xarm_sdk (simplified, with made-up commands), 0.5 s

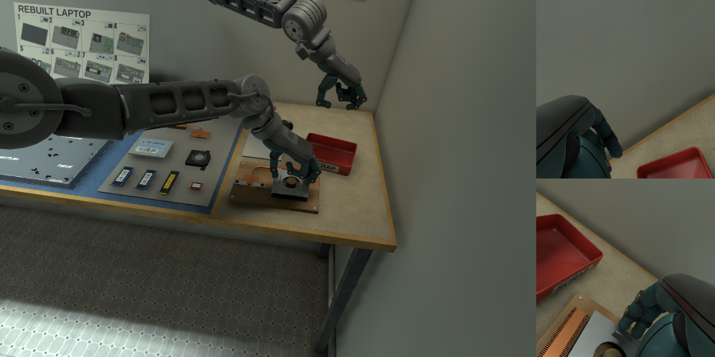R 497 11 54, 0 0 -100, 99 -12 0, 59, tips 15 10 125, 24 84 125, 6 84 125, -10 40 66. L 605 153 149, 1 0 -100, -100 8 -1, 21, tips 17 -22 106, 17 -72 108, 6 -43 75, -10 -40 66. Base. Camera 441 -511 533, 0 73 -69, 100 3 4
right.set_servo_cartesian([496.6, 10.8, 53.8, 180.0, 0.2, 83.0])
right.set_gripper_position(523)
right.move_thumb(14.9, 9.9, 124.5)
right.move_index(23.8, 83.9, 125.5)
right.move_middle(5.9, 84.0, 125.2)
right.move_ring(-10.1, 40.3, 66.4)
left.set_servo_cartesian([605.4, 153.5, 148.7, -179.5, 0.2, -94.7])
left.set_gripper_position(186)
left.move_thumb(16.7, -21.6, 106.2)
left.move_index(16.7, -71.8, 107.6)
left.move_middle(6.2, -43.3, 74.6)
left.move_ring(-10.2, -40.2, 66.2)
base.move(0.0, 0.0, 0.0)

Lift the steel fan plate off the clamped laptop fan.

right.set_servo_cartesian([497.7, 10.4, 42.1, 179.8, 0.1, 83.2])
right.set_gripper_position(524)
right.move_thumb(15.0, 9.6, 124.5)
right.move_index(23.8, 84.1, 125.5)
right.move_middle(5.9, 84.3, 125.9)
right.move_ring(-10.1, 40.3, 66.5)
left.set_servo_cartesian([605.3, 153.3, 148.7, -179.5, 0.2, -94.7])
left.move_thumb(16.6, -22.0, 106.3)
left.move_index(16.7, -72.0, 107.7)
left.move_middle(6.2, -43.4, 74.7)
left.move_ring(-10.2, -40.2, 66.3)
